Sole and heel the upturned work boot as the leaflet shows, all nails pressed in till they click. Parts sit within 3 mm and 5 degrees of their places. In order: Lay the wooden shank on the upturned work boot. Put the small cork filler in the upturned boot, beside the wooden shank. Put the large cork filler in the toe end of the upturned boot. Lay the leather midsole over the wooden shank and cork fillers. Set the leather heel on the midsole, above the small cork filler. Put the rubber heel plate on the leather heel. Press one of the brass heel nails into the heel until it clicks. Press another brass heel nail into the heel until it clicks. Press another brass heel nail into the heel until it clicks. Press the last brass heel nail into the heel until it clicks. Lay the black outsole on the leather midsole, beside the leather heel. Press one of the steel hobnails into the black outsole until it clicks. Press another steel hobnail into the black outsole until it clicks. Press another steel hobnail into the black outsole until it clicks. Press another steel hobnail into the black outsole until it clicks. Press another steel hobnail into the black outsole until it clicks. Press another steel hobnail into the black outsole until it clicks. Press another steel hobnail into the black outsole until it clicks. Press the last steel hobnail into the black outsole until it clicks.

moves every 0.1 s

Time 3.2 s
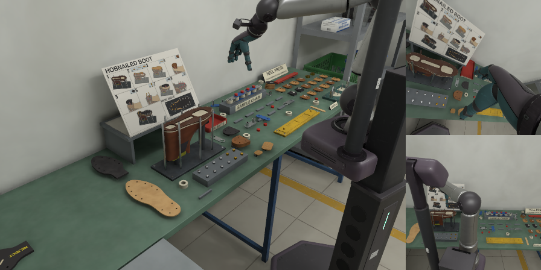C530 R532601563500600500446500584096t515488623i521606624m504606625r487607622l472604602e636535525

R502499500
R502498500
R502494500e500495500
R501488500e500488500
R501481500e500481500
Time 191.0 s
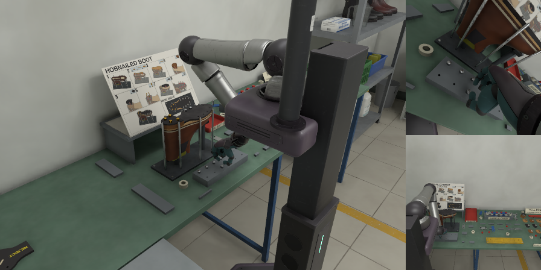C530 R517700541497600502426496567008t517530606i518564607m506544574r490540566l479539559e489583543

R501512500
R501515499
R501513499t500505500i500496500
R501508499
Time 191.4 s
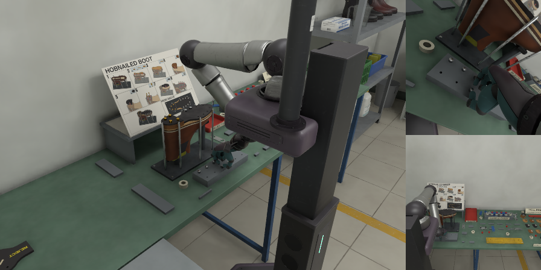C530 R517704541497600502425496567005t517533606i518562608m506544574r490540566l479539559e490587543

R501505500i500495500
Rt500497500i500495500
Ri500495500
Ri500495500
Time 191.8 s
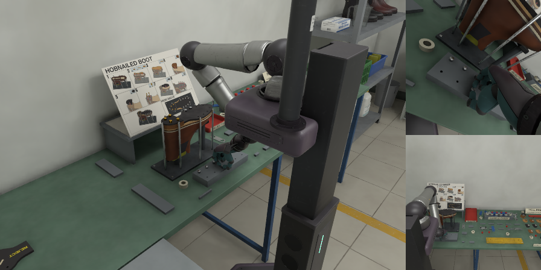C530 R517705541497600502426496567003t517532606i519556608m506544574r490540566l479539559e490588543

Ri501495500
Ri500499500
Rt501503499i501498498m500500499r500500498l500500499
Rt501504499m500500497r500500497l500500497
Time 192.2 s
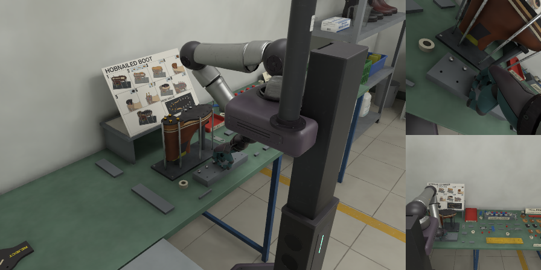C530 R517705541497600502426496567002t518532606i519555608m506544573r490540565l479539559e490588543

R501498499i500497498r500500497
R501487500m500500497r500500497l501500497
R500474500t499500500m500500497l501501498
R500457501m500500497r500501498
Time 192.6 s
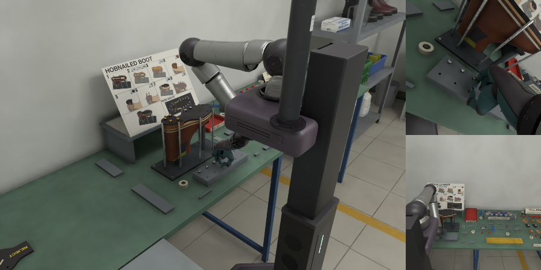C530 R517700541497600502426496567002t518533607i519555608m506544569r490540562l479540555e489585543

R499445504t499501499l500501499
R497438511i501498499e495433493
R495438520
R493439526
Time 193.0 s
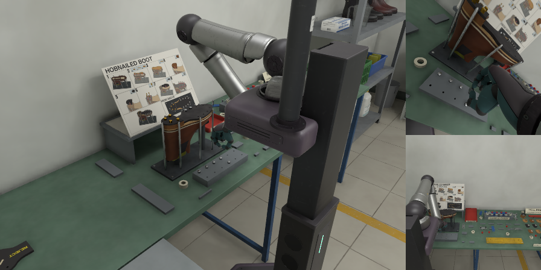C530 R515681545497600503425496567002t517533607i519555608m506544568r490541561l479540555e488565541

R492440530
R492441531
R491441531
R490443533
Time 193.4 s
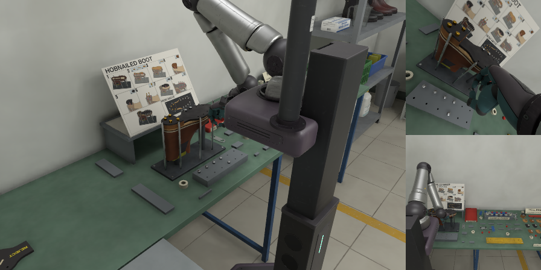C530 R512661555497600502425496567002t517533607i519555608m506544568r490541561l479540555e494537537

R488447535
R487460536e526450477
R486474536
R486488531
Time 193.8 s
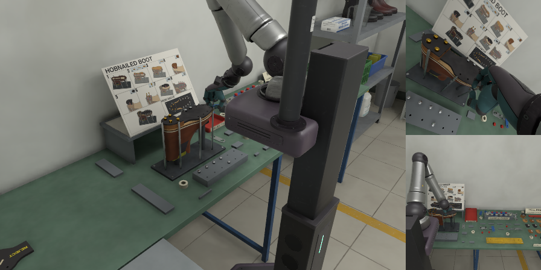C530 R507649567497600502425496567002t517533607i519555608m506544568r490541561l479540555e503519529

R486496527
R482502530
R475506538
R468511544
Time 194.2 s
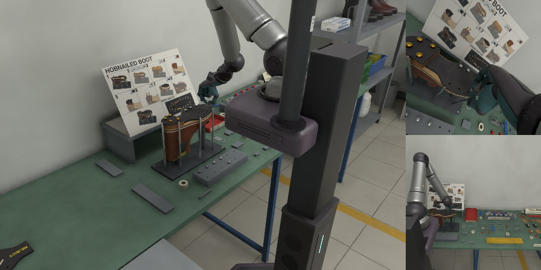C530 R500649578497600502425496567002t517533607i519555608m506544568r490541561l479540555e505518531

R465514544
R471513536
R478510526e493515509
R488506515t501502498e494510504
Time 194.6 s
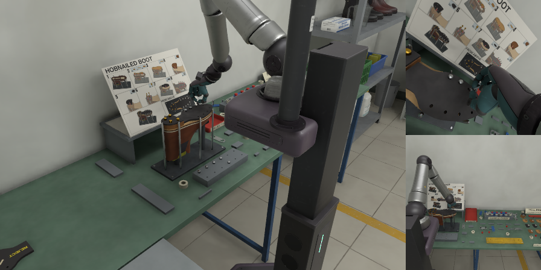C530 R490654589497600502426497567001t517533607i519555608m506544568r490541561l479540555e503524535

Rr500501499
hold
Ri500498499
hold
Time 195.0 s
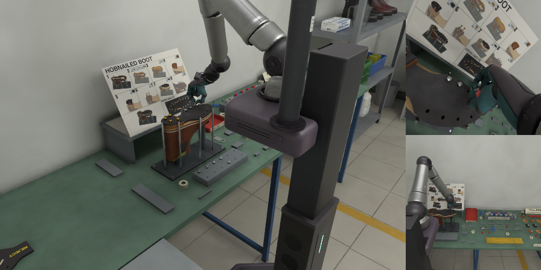C530 R489654590497600502426496567001t518534606i519556608m506544568r490542560l479540554e502525536

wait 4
R501500499
hold
hold
hold
R501501500
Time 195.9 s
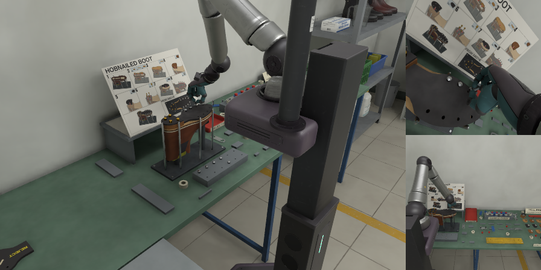C530 R489655590497600502426496567001t518534606i519556608m506544568r490542560l479540554e502526536

R501502500t499501499i500497499r500500501
R501504500
R501504500
R501504500
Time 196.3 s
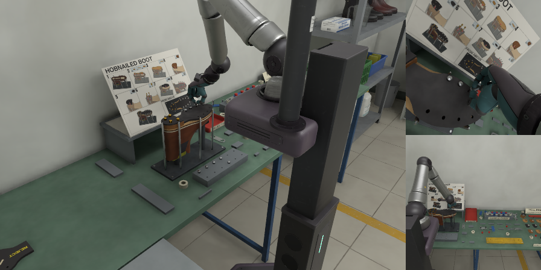C530 R489656590497600502426496567001t518534606i519556609m506544568r490541561l479540555e501527536

R502503500
hold
R502502500
hold
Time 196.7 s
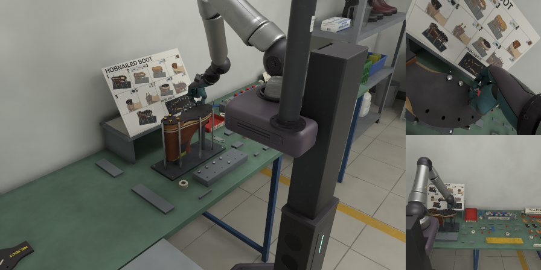C530 R489656591497600502426496567001t518534605i519556609m506544568r490541561l479540555e501527537

Ri501496498r499500499
Rm500500499
Rr500500498l500500499
Rt500507497i502489493r500500499
